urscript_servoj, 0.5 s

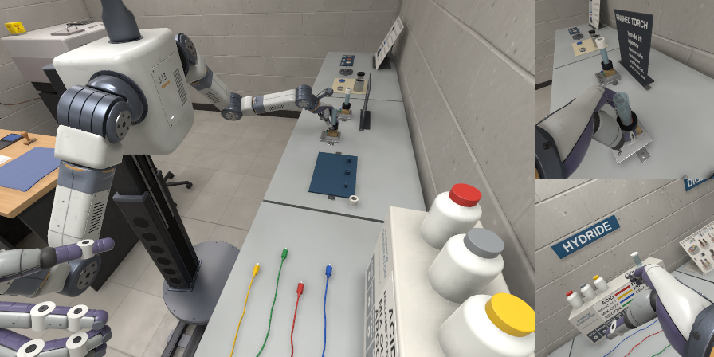R joints -20 28 96 129 91 -81 47, 262 -539 1272, 82 45 -35, 54 -82 21, 96, tips 15 -12 123, 21 106 124, 4 106 125, -13 107 122, -28 104 102. L joints 18 31 -9 89 2 -68 88, 634 427 920, 46 -18 -87, -38 -93 -1, 35, tips 16 -20 124, 24 -69 126, 6 -71 125, -10 -42 56, -22 -41 51. Torso joints 799. Base. Camera 464 -655 1513, -11 75 -65, 99 9 -6
servoj([-0.3438, 0.4932, 1.6679, 2.2445, 1.5834, -1.4184, 0.8119]) # right
rq_move(0) # right
set_thumb([0.015, -0.012, 0.123]) # right
set_index([0.021, 0.106, 0.124]) # right
set_middle([0.004, 0.106, 0.125]) # right
set_ring([-0.013, 0.107, 0.122]) # right
set_little([-0.028, 0.104, 0.102]) # right
servoj([0.3077, 0.5475, -0.1495, 1.5617, 0.0309, -1.1837, 1.5329]) # left
rq_move(163) # left
set_thumb([0.016, -0.020, 0.124]) # left
set_index([0.024, -0.069, 0.126]) # left
set_middle([0.006, -0.071, 0.125]) # left
set_ring([-0.010, -0.042, 0.056]) # left
set_little([-0.022, -0.041, 0.051]) # left
set_torso([0.799])
set_base([0.000, 0.000, 0.0000])

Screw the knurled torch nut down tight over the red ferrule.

servoj([-0.3446, 0.4945, 1.6703, 2.2462, 1.5840, -1.4193, 0.8146]) # right
servoj([0.2851, 0.7082, -0.1682, 1.5112, 0.4465, -0.9363, 1.1612]) # left
rq_move(202) # left
set_thumb([0.016, -0.041, 0.119]) # left
set_index([0.023, -0.059, 0.123]) # left
set_middle([0.006, -0.062, 0.122]) # left
set_ring([-0.010, -0.042, 0.057]) # left
set_little([-0.021, -0.041, 0.051]) # left
set_base([0.000, 0.000, 0.0001])
